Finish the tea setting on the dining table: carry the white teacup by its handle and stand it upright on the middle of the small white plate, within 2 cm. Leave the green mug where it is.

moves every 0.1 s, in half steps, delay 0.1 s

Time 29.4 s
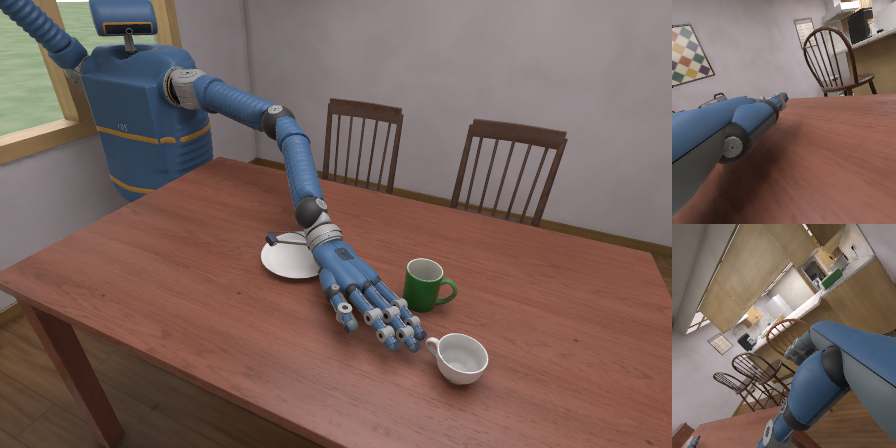C532 R236591504587524458459489409154t526483696i537667699m507668700r478668694e202498624 L511670395509588453437541566046t592335618i547271654m508255662r469269655e456598551

L502494501
L509496497
L517498489498498499500
L521498485
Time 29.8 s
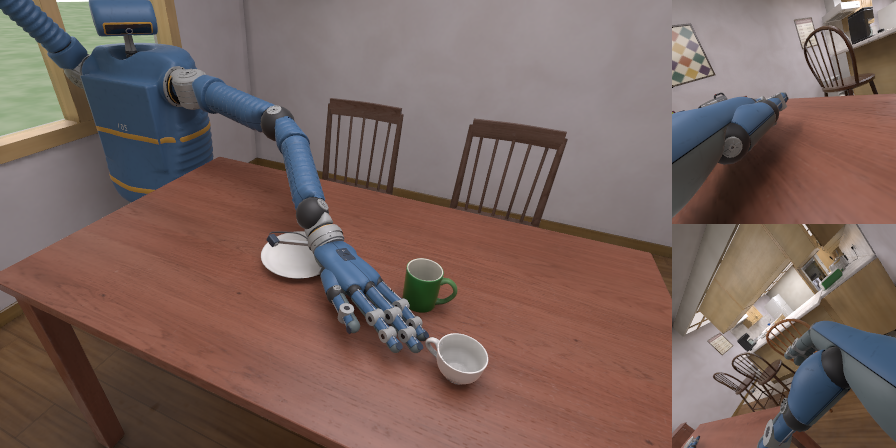C532 R236591504587524457459489409154t526483696i537667699m507668700r478668694e202498624 L512670394508588453437541566046t592335618i547271654m508255662r469269655e455598551

L521496483
L523494484497498498500
L518492483
L515492488
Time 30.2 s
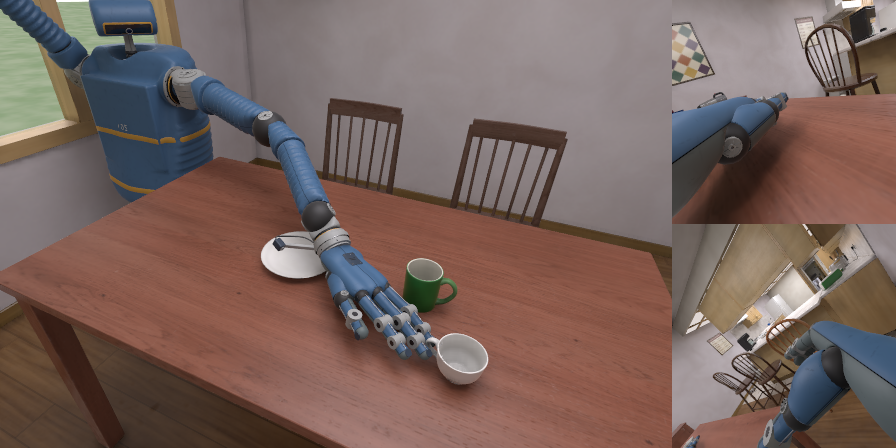C532 R236591504587524457459489409154t526483696i537667699m507668700r478668694e202498624 L516671391508588453437541566046t592335618i547271654m508255662r469269655e450601544

L510494492
hold
Lm499500500
hold
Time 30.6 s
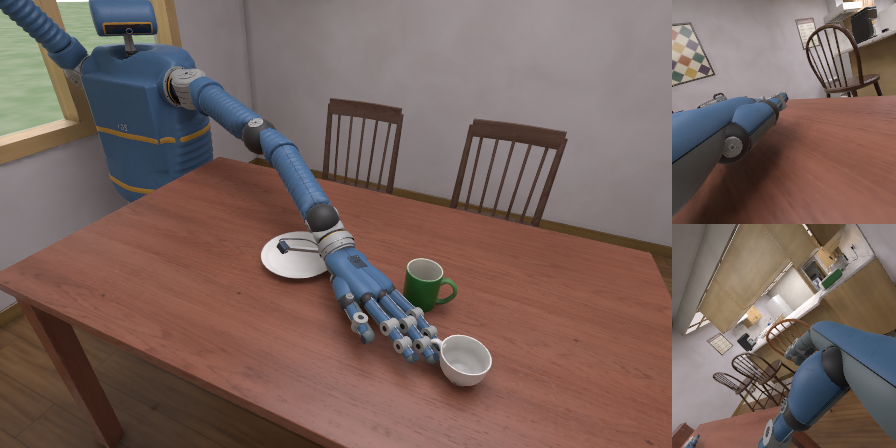C532 R236591504587524457459489409154t526483696i537667699m507668700r478668694e202498624 L518671388509587452437542565046t592335618i547271654m508255663r469269655e443605538

L495494508
L493492510498498499500
hold
hold
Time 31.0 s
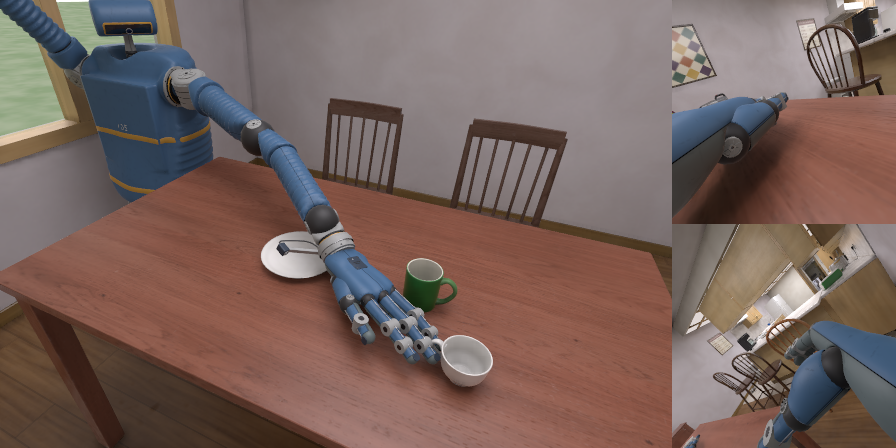C532 R236591504587524458459489409154t526483696i537667699m507668700r478668694e202498624 L518671388510587452436543564046t592335618i547271654m508255663r469269655e442605537

L493492510
Lm499500499
hold
hold
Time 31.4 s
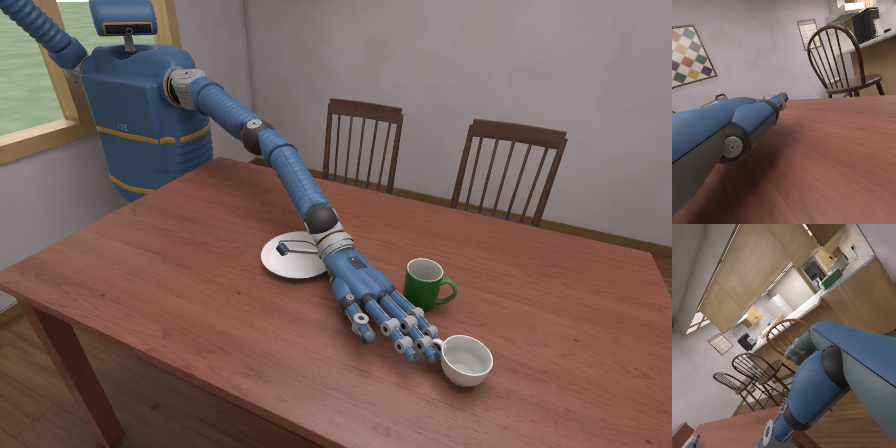C532 R236591504587524458459489409154t526483696i537667699m507668700r478668694e202498624 L518671388510587452436543564046t592335618i547271654m508256663r469269655e442605537

L488492507499498502500
L483490504497498505500m499500500
L476486496492498509500
L469484492490498512500m500499500
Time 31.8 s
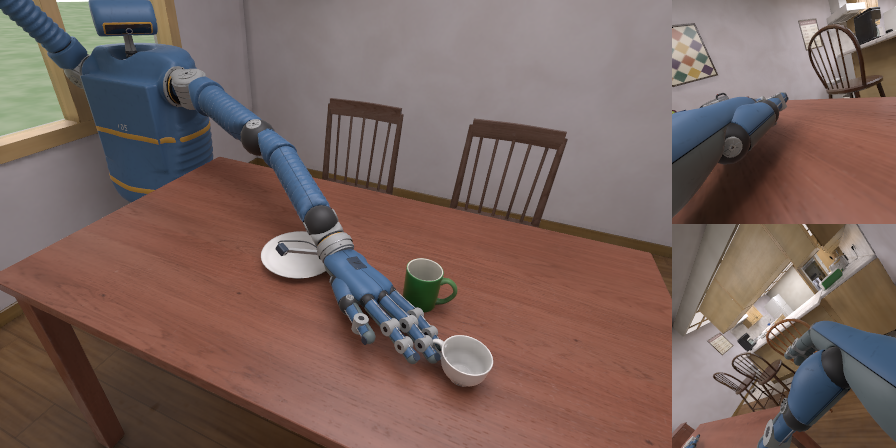C532 R236591504587524458459489409154t526483696i537667699m507668700r478668694e202498624 L517671387508586450435542563046t592335618i547271654m507256662r469269655e441605537

L466484490m500500501
L465486492496500507500m501500500
L463488495498502503500
L459488497
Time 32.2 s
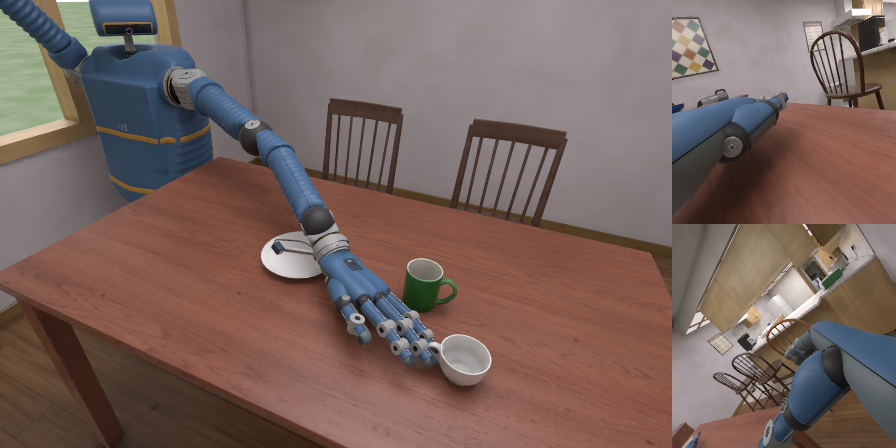C532 R236591504587524458459489409154t526483696i537667699m507668700r478668694e202498624 L514669384505585448433541561046t592335618i547271654m508256663r469269655e441605536

L455488499499504502500r501500501
L451488502501504503500r501500500
L446488506499504504500
L444486509501504506500
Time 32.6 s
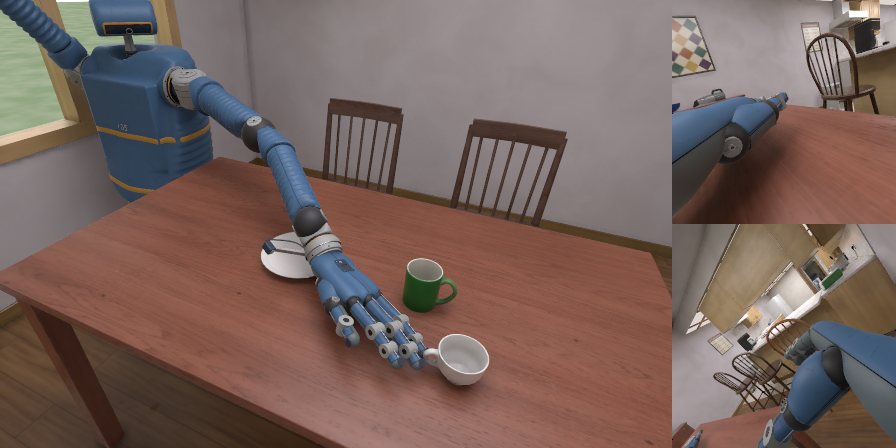C532 R236591504587524458459489409154t526483696i537667699m507668700r478668694e202498624 L507668382503585447433541562046t592335618i547271654m508255662r470269655e443602538

L455490511
hold
L483494511
hold
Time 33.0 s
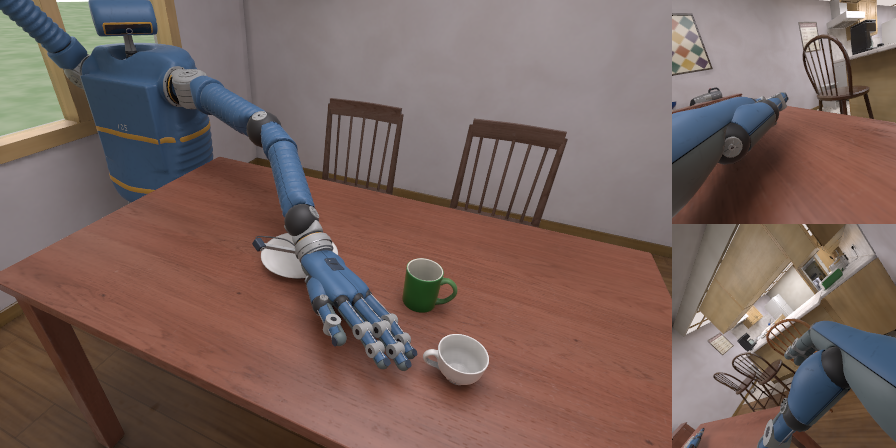C532 R236591504587524458459489409154t526483696i537667699m507668700r478668694e202498624 L502668382501585448433539563046t592335618i547271654m508255662r470269655e446600541

hold
hold
L490500515501502503500
L488506518503504507500
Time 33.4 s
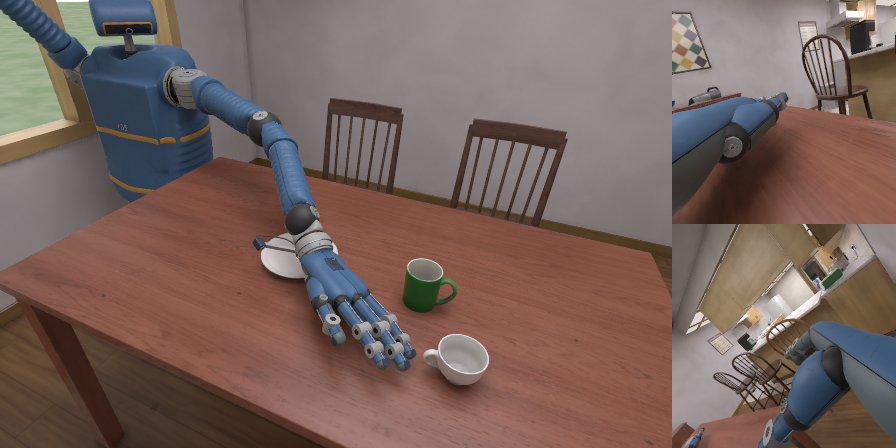C532 R236591504587524458459489409154t526483696i537667699m507668700r478668694e202498624 L502668382500585448433539563046t592335618i547271654m508255662r470269655e446600541

L488510523505504508500
L489510521503504509500
L488506518503504507500
L489504517501504506500
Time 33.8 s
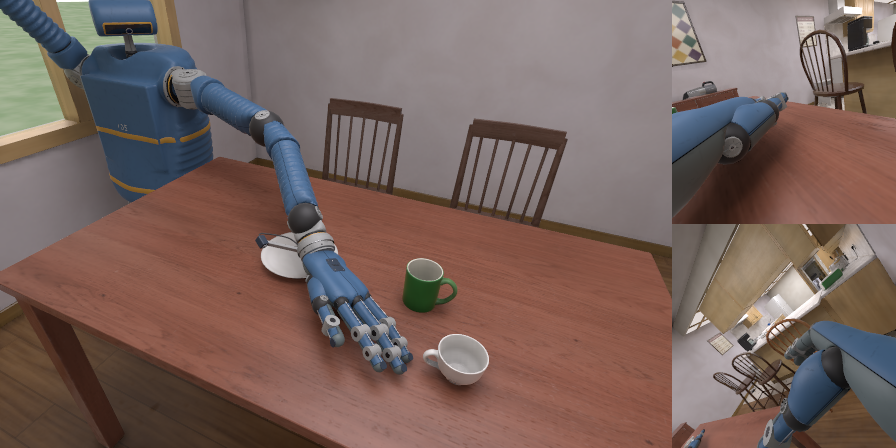C532 R236591504587524458459489409154t526483696i537667699m507668700r478668694e202498624 L500670384496586450433535566046t592335618i547271654m508255662r470269655e448600542

Lr499501501
Lr499502503
hold
Lr498504505
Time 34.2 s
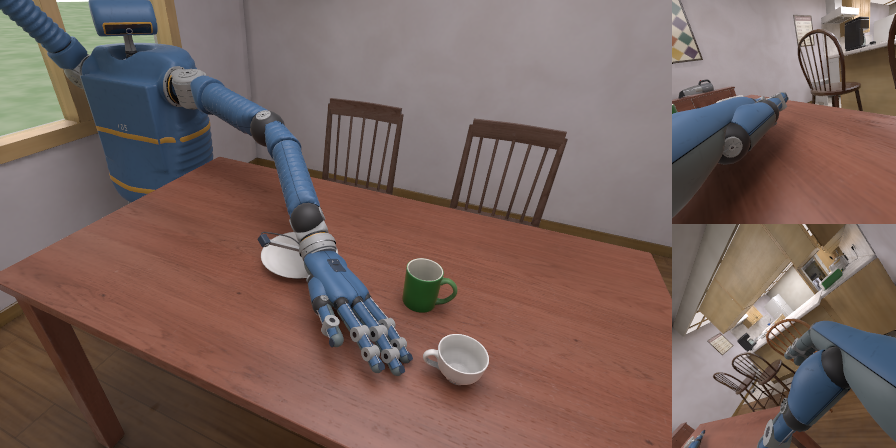C532 R236591504587524458459489409154t526483696i537667699m507668700r478668694e202498624 L500671385494586450434534567046t592335618i547271654m508255662r470266652e448600543

Lr498504505
Lr498504505
Lt501500501i501500500r499502502
Lt507505503i504499498m500499499
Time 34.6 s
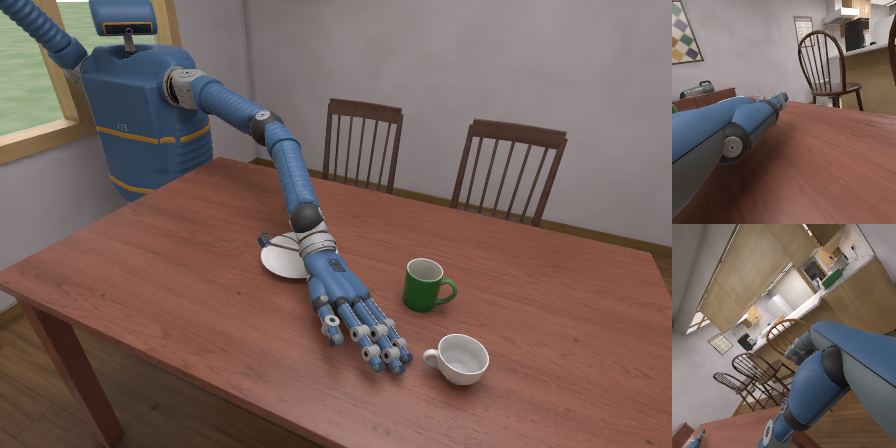C532 R236591504587524458459489409154t526483696i537667699m507668700r478668694e202498624 L500671385495586449434535566046t592335618i547271654m508255662r470267654e448600543

Lt511511509i508497496m501497497r496500500
Lt517520515i510496495m501495495r495498498
Lt509514513i508497496m502496495r495498497
Lt509513509m501498497r495499498
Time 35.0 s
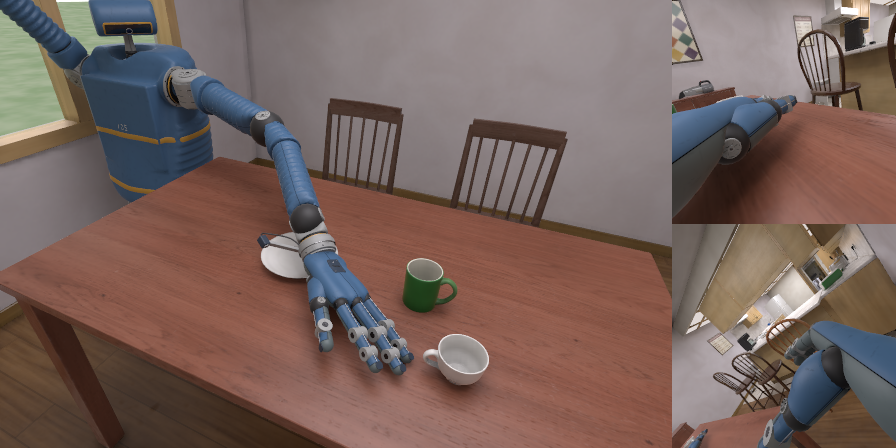C532 R236591504587524458459489409154t526483696i537667699m507668700r478668694e202498624 L500671385494586450434534567066t607350631i557267649m509251658r467264650e448600543

Lt503505504r494500499
Lt504504501r493501500
Lt502503501
L494482513t502503501i498512514m500515517r498502502
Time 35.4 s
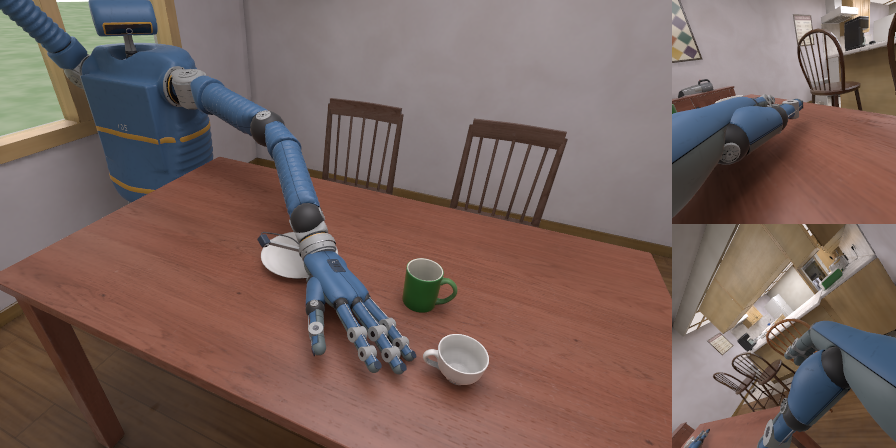C532 R236591504587524458459489409154t526483696i537667699m507668700r478668694e202498624 L500671385494586450434534567074t612358637i559267648m510250656r461263647e448600543

L495462518i497518520m500521523
L497446522497494505500i497517517m500520520r500501502
L499440521489488510500i499507507m500510509r501500501
L500444519481482514500i500501500m500501500r501503504e529500533
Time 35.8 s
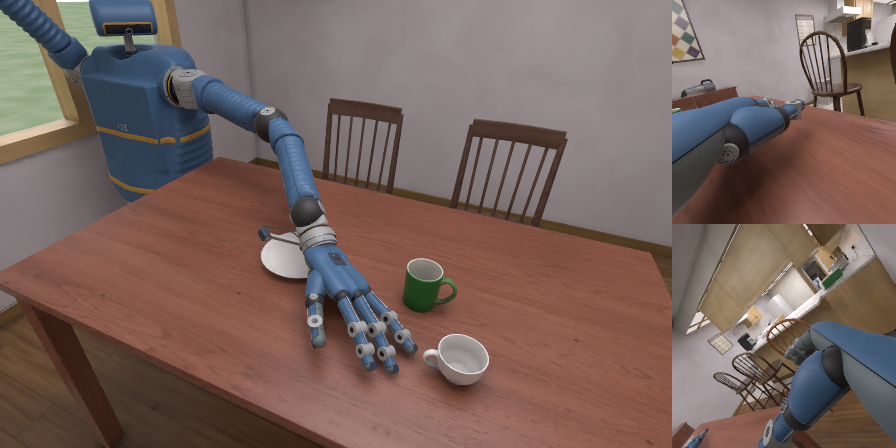C532 R237591504587524458459489409154t526483696i537667699m507668700r478668694e202498624 L500666387494586449432534565057t613361638i556285668m510271679r460264649e451598546

L510456518475480517500t498498500i500503503m500504503r501505507e525506531
L517466518474480519500t495496499i499507505m500508507r501507509e520508525
L525474514474480519500t493495498i499510508m500513510r501508509
L528482509476482518500t496497499i499510507m500512508
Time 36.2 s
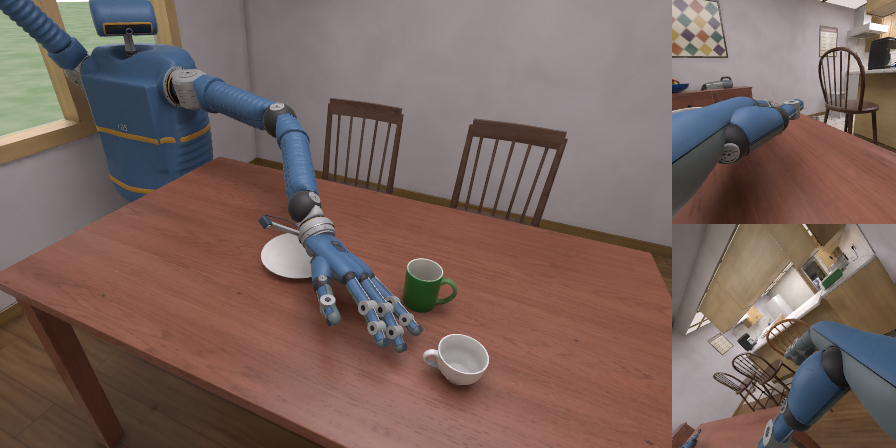C532 R236591504587524458459489409154t526483696i537667699m507668700r478668694e202498624 L504658388494577436421535550045t609357637i555292674m510281686r462272659e458597554

L528486501479484515500t495497499i499510507m500510506r501506506
L531490496482486512500t506505502i501493495m500488492r502512511
L528492494487490508500
L522494495r501507506
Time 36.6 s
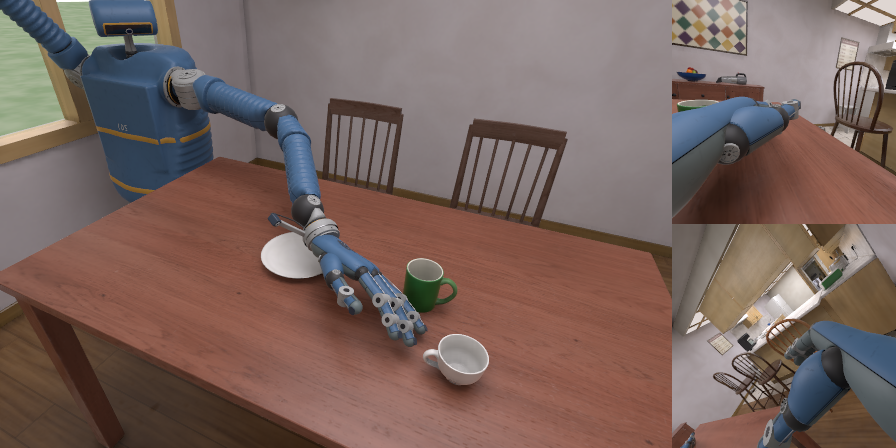C532 R236591504587524458459489409154t526483696i537667699m507668700r478668694e202498624 L508657387494570429415534540045t609357637i555293675m510279686r463283669e457598554

hold
L504494501m500500499
hold
hold
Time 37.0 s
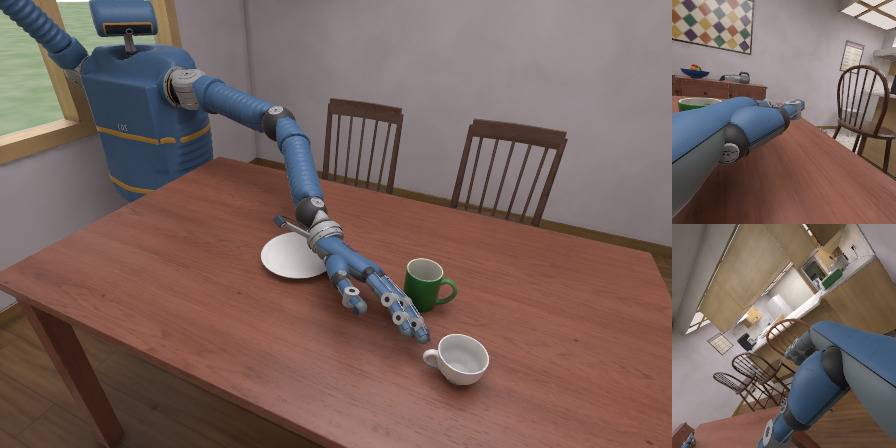C532 R236591504587524458459489409154t526483696i537667699m507668700r478668694e202498624 L510657386494568427414533538053t613360638i556289671m510274681r464287672e456599551

hold
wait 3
L499498502
hold
hold
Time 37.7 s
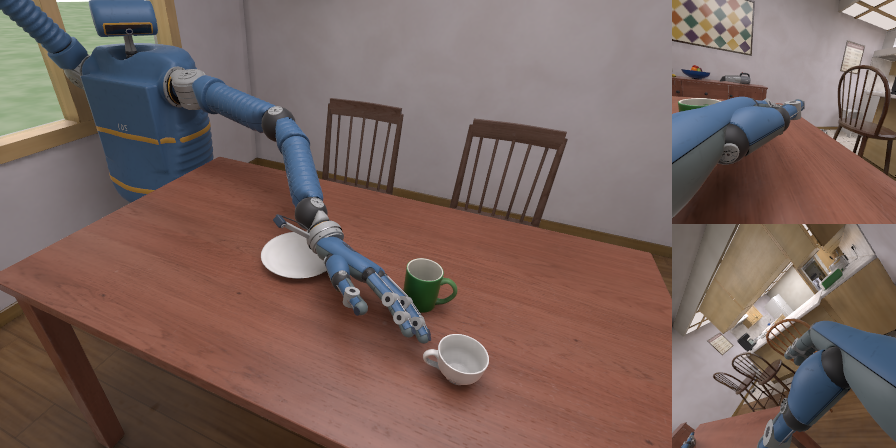C532 R236591504587524458459489409154t526483696i537667699m507668700r478668694e202498624 L511657386494568427414533538054t613360638i556289671m510274680r464287672e455599551

hold
hold
L499504502502502497500
L501510498505502492500
L503516495510504488500
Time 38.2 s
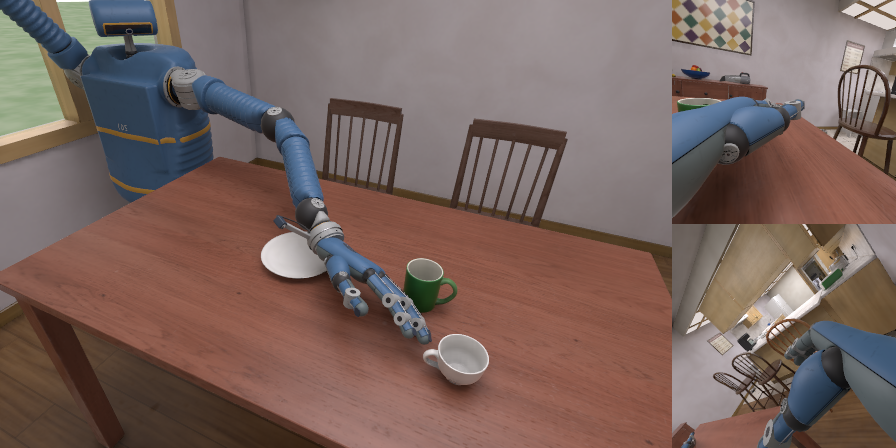C532 R236591504587524458459489409154t526483696i537667699m507668700r478668694e202498624 L511657386494568427414533539054t613360638i556289671m510274680r464287672e455599550

L503514495511504486500
L503508495509504487500
L501502498508502488500
L500498500
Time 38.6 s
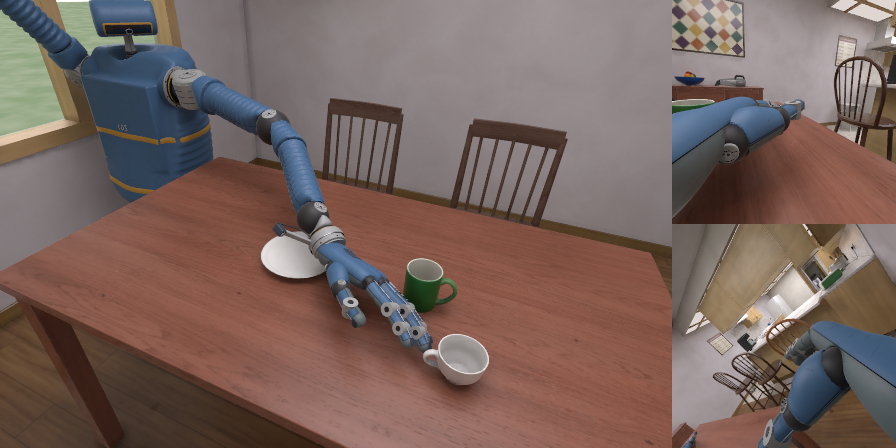C532 R236591504587524458459489409154t526483696i537667699m507668700r478668694e202498624 L512661384496573431418537543054t613360638i556289671m510274680r464287672e452600546

hold
L497496505499500497500
hold
hold
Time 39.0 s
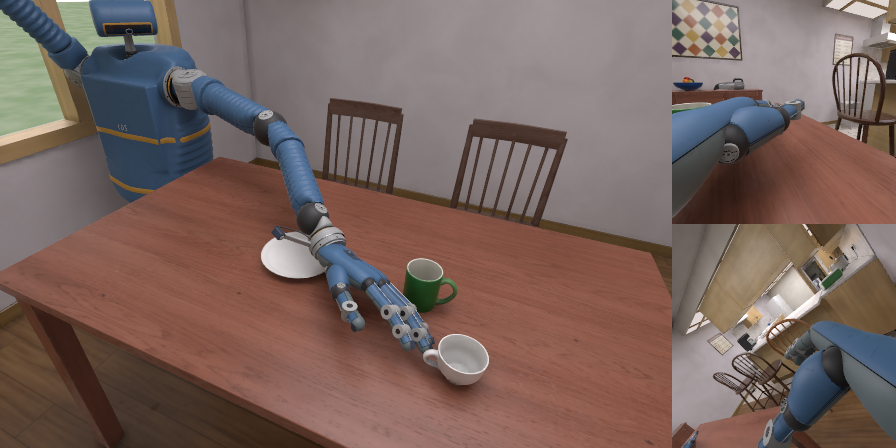C532 R236591504587524458459489409154t526483696i537667699m507668700r478668694e202498624 L513661384498574433419538544054t613360638i556289671m510274680r464287672e450600545

hold
hold
L498500499498500499500
L502502494
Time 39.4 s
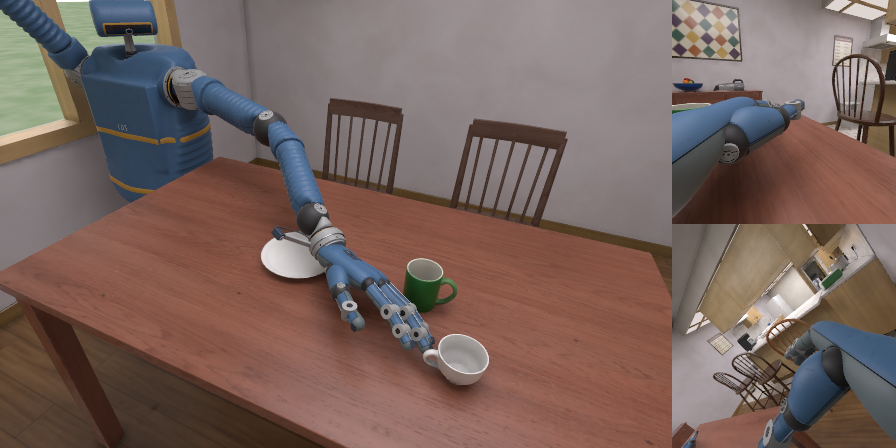C532 R236591504587524458459489409154t526483696i537667699m507668700r478668694e202498624 L513661384499574433419539544054t613360638i556289671m510274680r464287672e450601545

L501504491
L503498492497500498500
L496494495
L491492499499500497500
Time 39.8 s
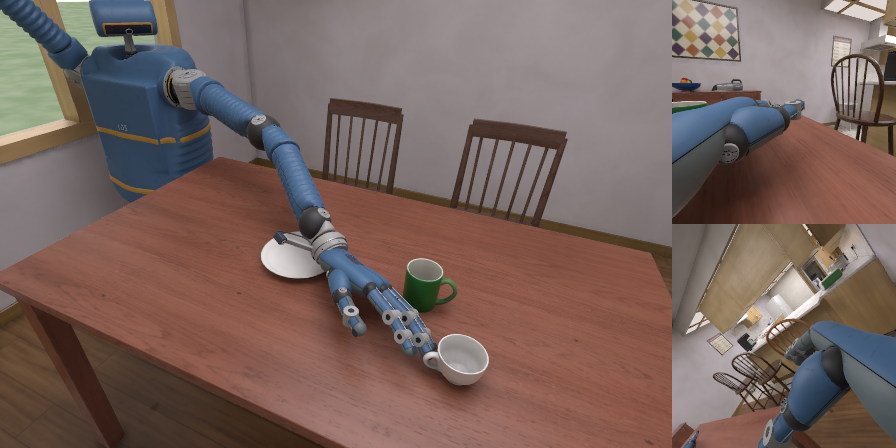C532 R236591504587524458459489409154t526483696i537667699m507668700r478668694e202498624 L514662381498573432420540545054t613360638i556289671m510274680r464287672e446602541

L482494502
L475494505
L468492505500502500500
L465492506
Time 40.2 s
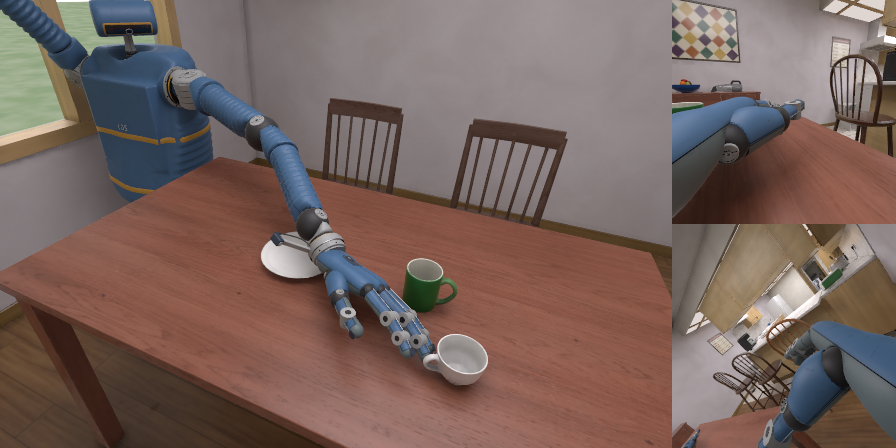C532 R236591504587524458459489409154t526483696i537667699m507668700r478668694e202498624 L512662380499573432420540545054t613360638i556289671m510274680r464287672e445603539

L472492506502504501500
L478494507
hold
hold
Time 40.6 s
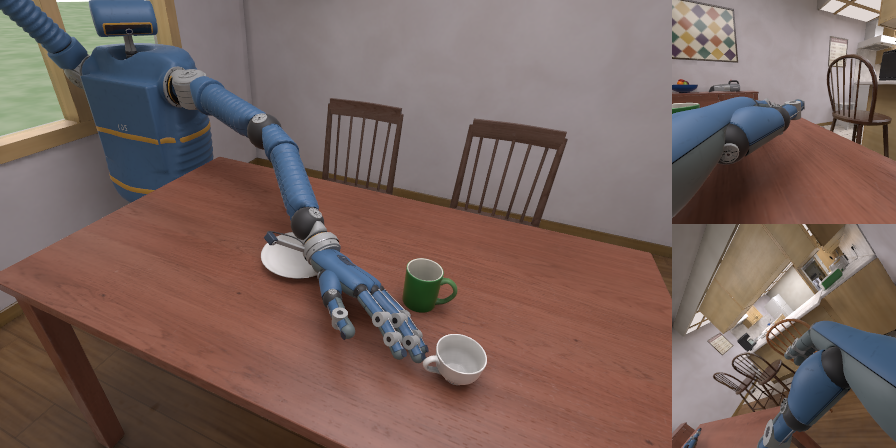C532 R236591504587524458459489409154t526483696i537667699m507668700r478668694e202498624 L508662380498574433421540546054t613360638i556289671m510274680r464287672e446602541

hold
hold
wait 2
L493494510
hold
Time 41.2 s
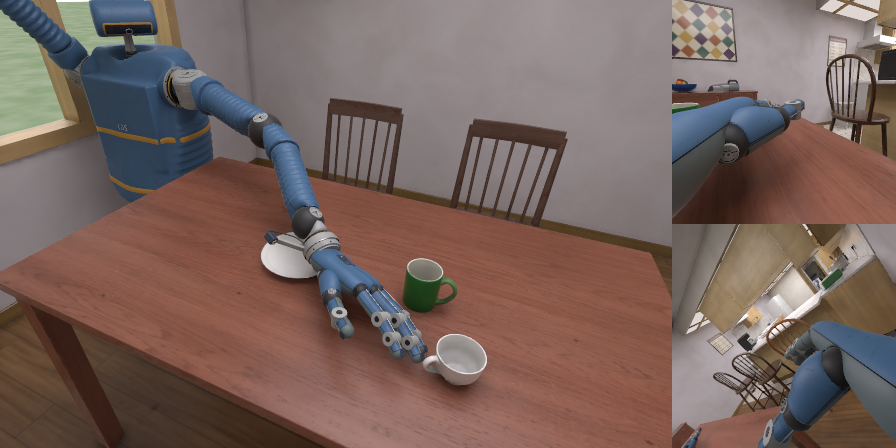C532 R236591504587524458459489409154t526483696i537667699m507668700r478668694e202498624 L508662380497574433421539546054t613360638i556289671m510274680r464287672e447601541

hold
hold
hold
L490506512509504489500i501493494m500492493r499493494
L485516516519508479500i502487488m500486487r498487488
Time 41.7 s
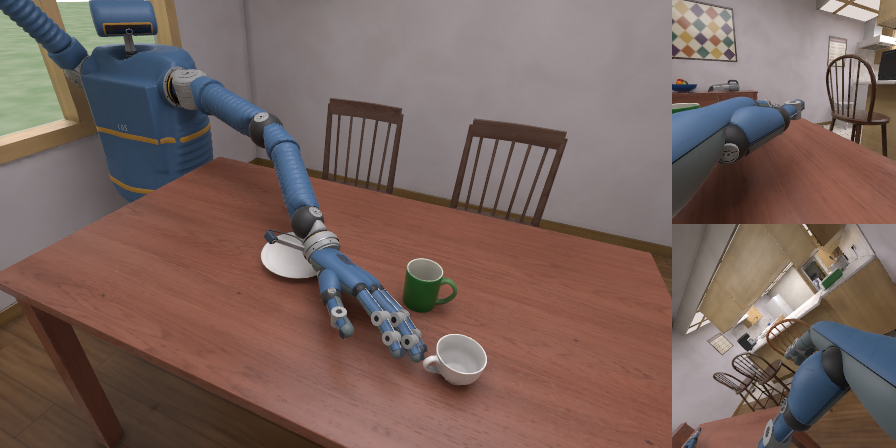C532 R236591504587524458459489409154t526483696i537667699m507668700r478668694e202498624 L508661380497574433421539546054t613360638i556289671m510274680r464287672e447601542

L484524518524510470500m500488489
L485526519528512468500
L491526518529512466500
L498524518529512466500
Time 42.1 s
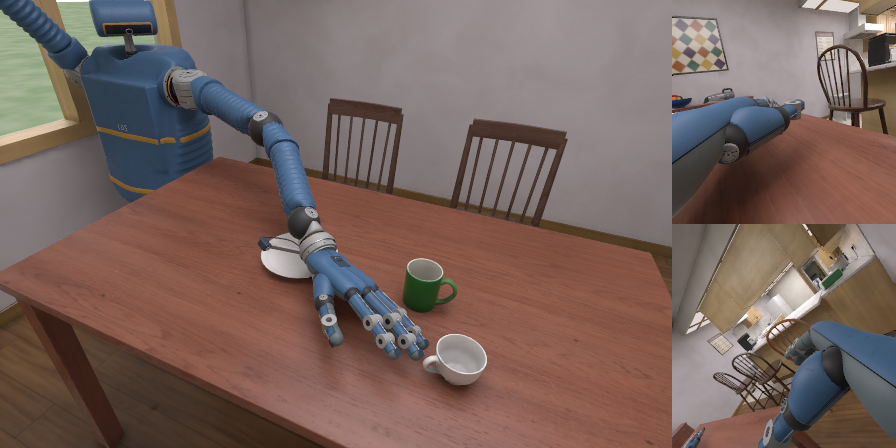C532 R236591504587524458459489409154t526483696i537667699m507668700r478668694e202498624 L507666382505581441429544555067t613360638i558276660m510260668r462274661e447600541

L506516516528512468500
L513508513525510473500
L508498510518508480500
L503494509
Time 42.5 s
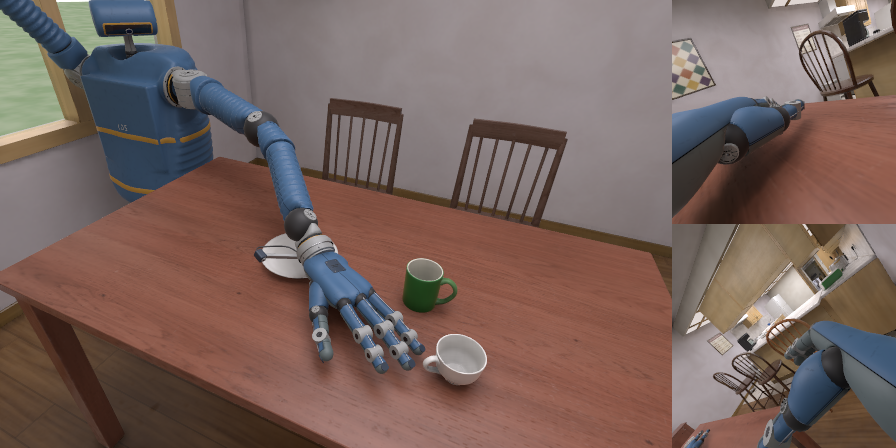C532 R236591504587524458459489409154t526483696i537667699m507668700r478668694e202498624 L509671384517588455442546568067t613360638i558276659m510260668r462274661e443599537

hold
hold
L497494508498498499500
hold
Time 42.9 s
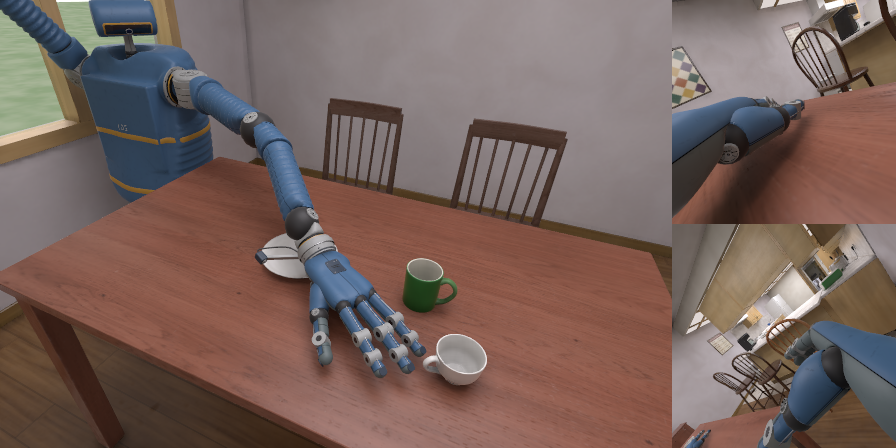C532 R236591504587524458459489409154t526483696i537667699m507668700r478668694e202498624 L510670384519588458445546570067t613360638i558276659m510260668r462274661e442599536

L495494508
hold
hold
hold
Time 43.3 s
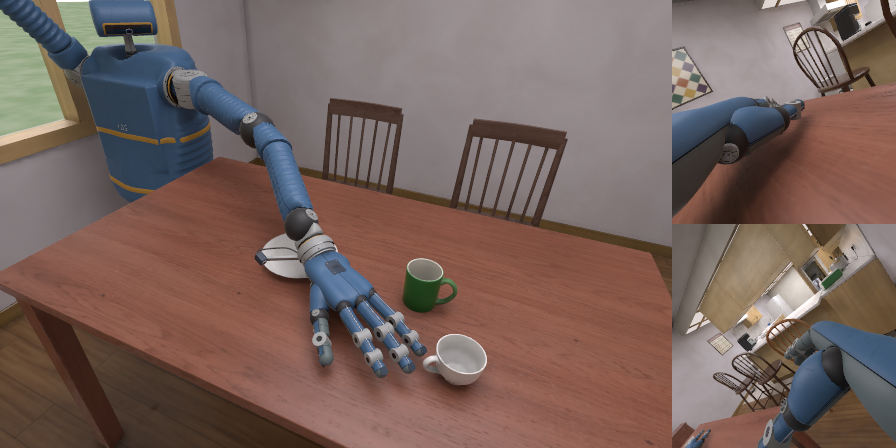C532 R236591504587524458459489409154t526483696i537667699m507668700r478668694e202498624 L510670384520588457445546569067t613360638i558276659m510260668r462274661e442599536

L500492507501500498500
L507490504502502494500
L510484499503502492500
L514482497501502491500e435548457
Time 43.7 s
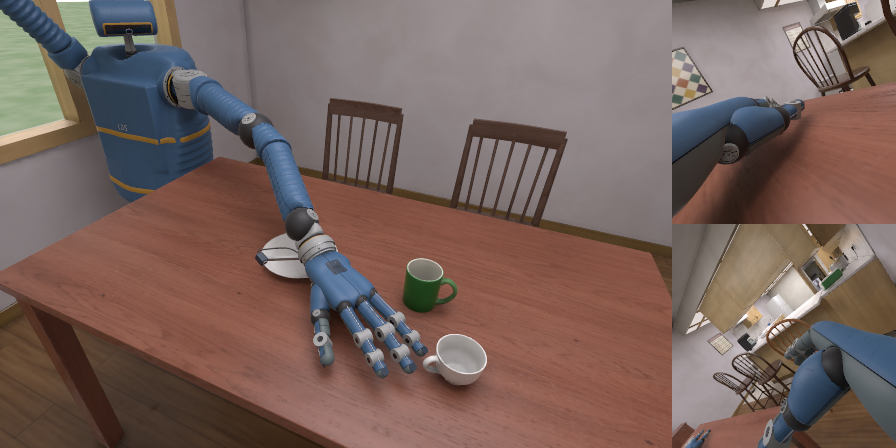C532 R236591504587524458459489409154t526483696i537667699m507668700r478668694e202498624 L511670384520588458445546570067t613360638i558276659m510260668r462274661e440600535

L515486503501500491500e431552455
L516496515e451542468
L516498523e483522489
L514494526499496497500e515496514
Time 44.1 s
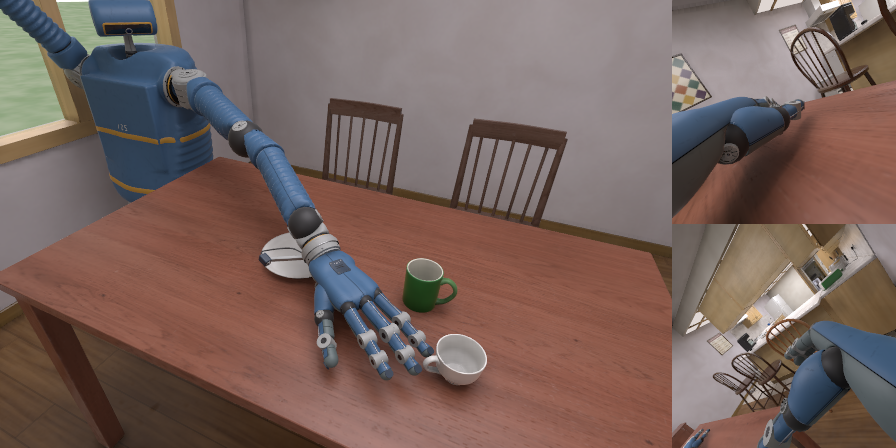C532 R236591504587524457459489410154t526483696i537667699m507668700r478668694e202498624 L514669383523588459448547571067t613360638i558276659m510260668r462274661e433605530

L508492532e543476533
L500492540498496499500e566462545
L496496547e568460554
L493498548499498502500e557468551
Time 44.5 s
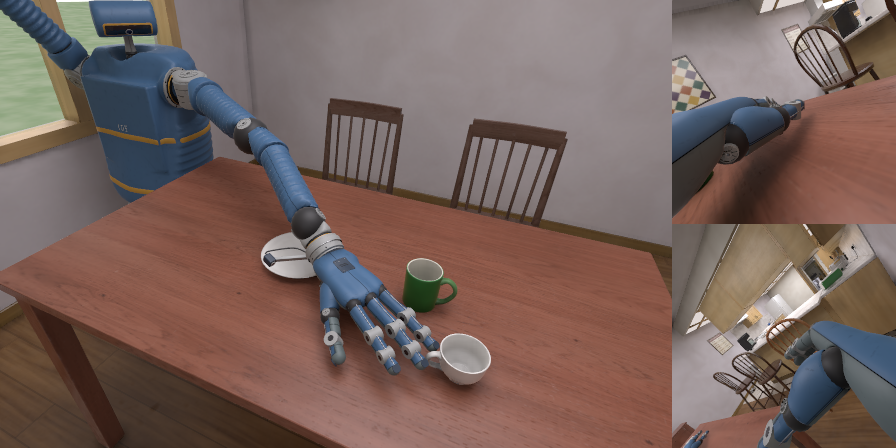C532 R236591504587524458459489409154t526483696i537667699m507668700r478668694e202498625 L517669385526588459447548570067t613360638i558276659m510260668r462274661e439602534

L501498539e530484527
L508498532501498503500
L507496533503498502500
L503492543
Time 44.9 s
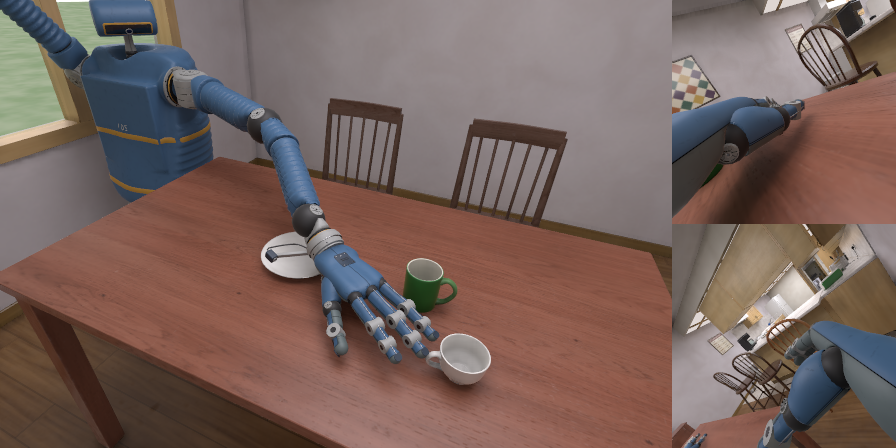C532 R236591504587524458459489409154t526483696i537667699m507668700r478668694e202498624 L519669390526587458446549569067t613360638i558276659m510259668r462274661e447597541

L500490548505498503500
L499488545504498505500
L496492531
hold
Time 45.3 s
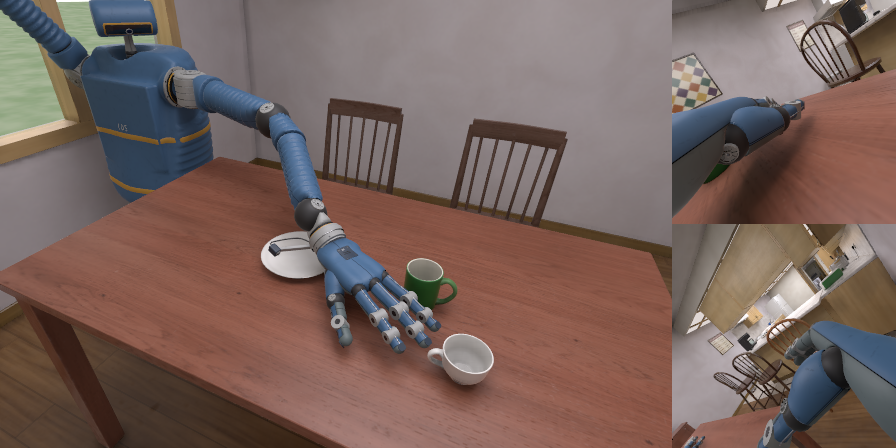C532 R237591504587524458459489409154t526483696i537667699m507668700r478668694e202498624 L520668396527588460445548569067t613360638i558276659m510259667r462274661e453594547

R499498502
hold
hold
hold
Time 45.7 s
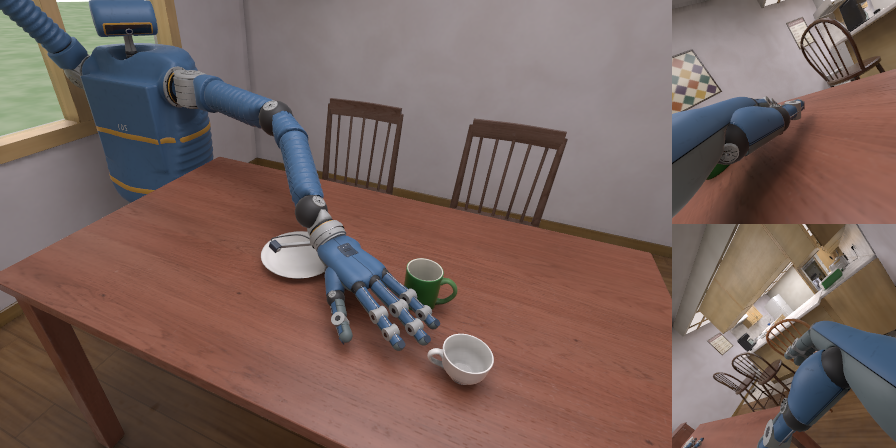C532 R236591504587524458459489409154t526483696i537667699m507668700r478668694e202498624 L520668398525589461444546569067t613360638i558276659m510259667r462274661e454594549

hold
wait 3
L491498511499498502500
L483500515498498503500
L479506517
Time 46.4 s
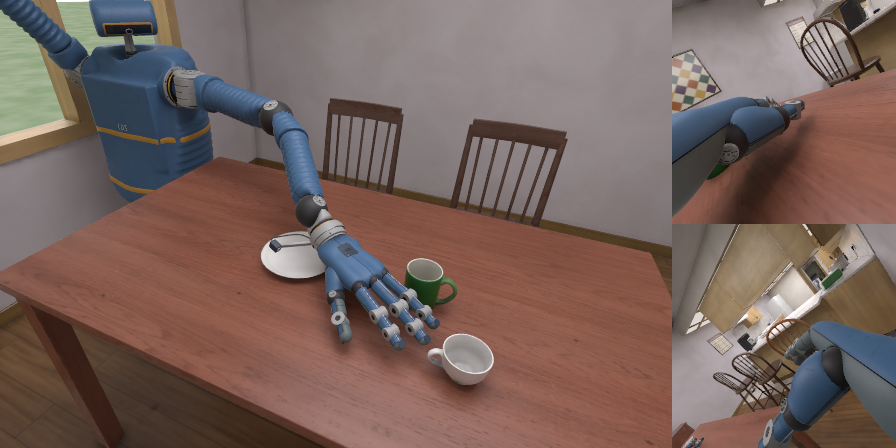C532 R236591504587524458459489409154t526483696i537667699m507668700r478668694e202498624 L520668398525589461444546569067t613360638i558276659m510259667r462274661e455594549

L481510519
hold
hold
L496500507
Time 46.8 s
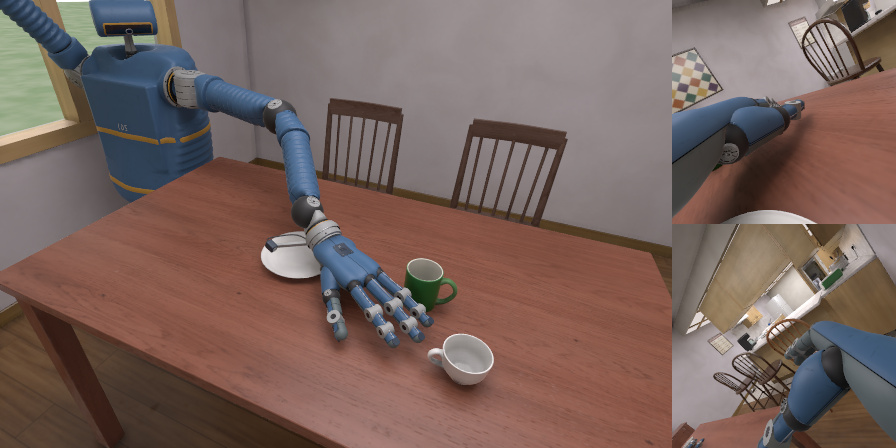C532 R236591504587524458459489409154t526483696i537667699m507668700r478668694e202498624 L517670400525588460443546568067t613360638i558276659m510259668r462274661e457594553

hold
hold
hold
L491490485497502505500
